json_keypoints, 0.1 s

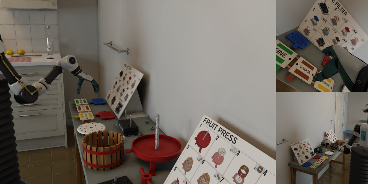R 503 -370 129, 0 0 -100, 82 -57 0, 93, tips 15 -7 124, 21 101 126, 4 101 125, -12 102 122, -28 101 104. Base. Camera -720 -1501 596, 82 51 -27, 53 -85 1
{"arm": {"points": [503.3, -370.1, 248.9, 457.0, -337.4, 129.0, 549.6, -401.7, 128.7], "thumb": [15.2, -6.8, 124.1], "index": [21.0, 100.6, 125.5], "middle": [4.0, 101.1, 125.3], "ring": [-12.5, 101.5, 121.7], "little": [-28.1, 100.6, 104.2]}, "base": [0.0, 0.0, 0.000]}

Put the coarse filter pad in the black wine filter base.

{"arm": {"points": [497.6, -350.1, 202.8, 453.7, -315.2, 82.6, 542.2, -385.7, 83.0], "thumb": [15.1, -6.4, 124.4], "index": [21.1, 100.6, 125.2], "ring": [-12.5, 101.7, 121.6]}, "base": [0.1, 0.1, 0.000]}
